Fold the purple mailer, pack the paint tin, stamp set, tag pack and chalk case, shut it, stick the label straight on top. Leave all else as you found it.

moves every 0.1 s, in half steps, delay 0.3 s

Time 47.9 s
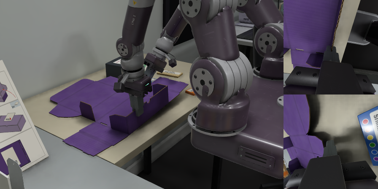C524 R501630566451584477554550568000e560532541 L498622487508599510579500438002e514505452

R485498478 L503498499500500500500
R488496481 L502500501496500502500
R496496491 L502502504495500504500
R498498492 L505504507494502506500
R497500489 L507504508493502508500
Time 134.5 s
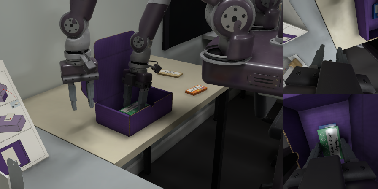C524 R492630511486598483424500564055e538514527 L459602459500600500595500531036e496485458

hold
hold
R503490500
R503450500506500495500
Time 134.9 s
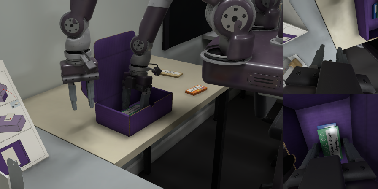C524 R492631511486598483424500564070e537516527 L459602459500600500595500531036e496485458

R503410500513500490500
R506400505519500485500
R513410513522500482500
R527436531518502486500
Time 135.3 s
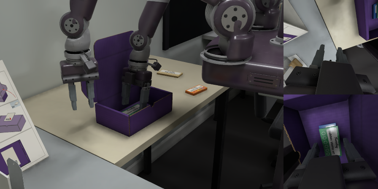C524 R492621511489599487424500564070e538508525 L459602459500600500595500531036e496485458

R542462548512502491505
R561482568505500494500
R575492583
R582496589
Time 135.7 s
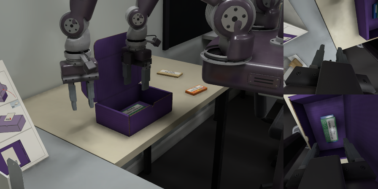C524 R496608515498600498424499565073e542499524 L459602459500600500595500531036e496485458

R582498589501500498506
R582498589
R581500591501502498500e525476555 Le500500500
R575500596501510498500
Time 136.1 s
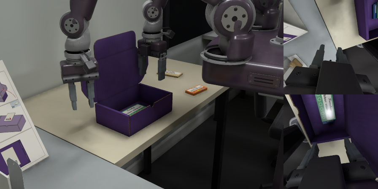C524 R511606532499600499424500565081e548491533 L459602459500600500595500531036e496485458

R565498599501520498500
R551498603501534498500
R535500605503548500500
R521500600504554498500
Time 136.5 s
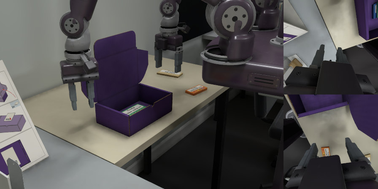C524 R527607552499600499427500569081e555486545 L459602459500600500595500531036e496485458

R512500593502556497500
R506500591501558498500
R506500591503560500500
R507500589503558500500
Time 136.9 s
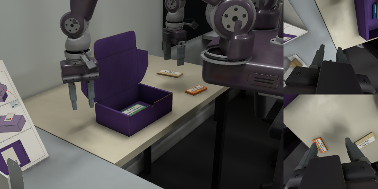C524 R533606574499600499455500589081e559486559 L459602459500600500595500531036e496485458

R505498588503558500500
R504498589503558500500
R505500588501558498500
R507508589501560498500
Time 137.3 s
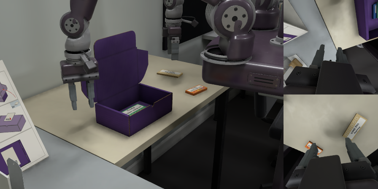C524 R534607593500600499497501600081e561488570 L459602459500600500595500531036e496485458

R505518585503556500500
R505544559503538500500
R504562528503518500500
R503544510
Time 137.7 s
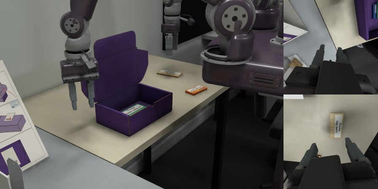C524 R535609614500600499544501590081e563495583 L459602459500600500595500531036e496485458

R502516501502502501500
hold
hold
R495528496
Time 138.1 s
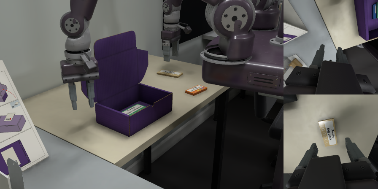C524 R535617618500600500551500586081e561503587 L459602459500600500595500531036e496485458

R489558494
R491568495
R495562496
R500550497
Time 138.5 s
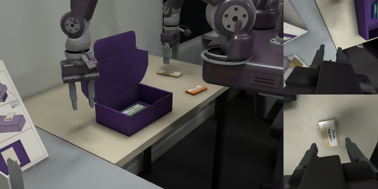C524 R534622617500600500551500586081e560505588 L460602459500600500595500531036e496485458

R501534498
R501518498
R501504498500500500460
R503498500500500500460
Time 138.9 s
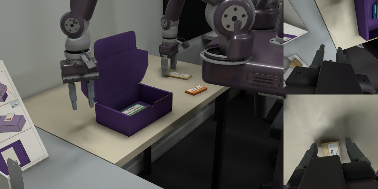C524 R533634617500600500551500586081e556516590 L459602459500600500595500531036e496485458

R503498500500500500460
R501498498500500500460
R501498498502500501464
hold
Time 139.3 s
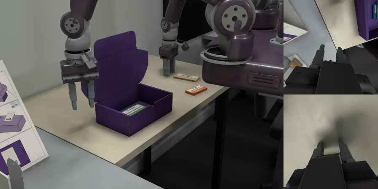C524 R533636617500600500551500586036e556518591 L459602459500600500595500531036e496485458

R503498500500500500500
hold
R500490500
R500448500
